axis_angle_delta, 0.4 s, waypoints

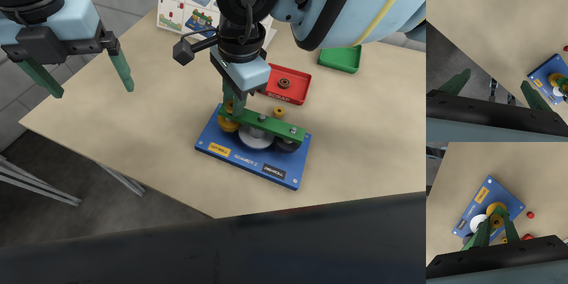R 457 -83 117, 0 -2 -100, 94 33 -1, 28. L 468 164 186, 0 0 -100, 0 -100 0, 110. Camera 197 -9 421, 50 -6 -86, -13 -99 0

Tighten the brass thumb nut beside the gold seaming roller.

right position: 0.1 0.3 0.0; rotation: 0.01 -0.02 -1.00 48.0; gripper: 1.8
left position: 0.0 0.1 0.0; rotation: -0.86 0.39 -0.32 0.1
